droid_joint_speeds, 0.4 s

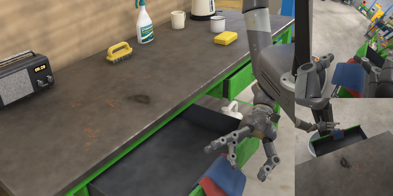R joints -12 78 5 132 49 47 -157, 60 206 835, -77 45 -45, 26 87 42, 60, tips 0 -43 176, 30 125 157, 0 40 178, -30 125 157. Torso joints 892. Camera -598 470 1491, 86 1 -50, -5 -99 -10

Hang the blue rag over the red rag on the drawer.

[-0.11, -0.43, -0.07, 0.19, -0.15, 0.24, 0.47, 0.60, 0.000, 0.000, 0.000, 0.000, 0.000, 0.000, 0.000, 0.000, 0.000, 0.000, 0.000, 0.000, -0.001]
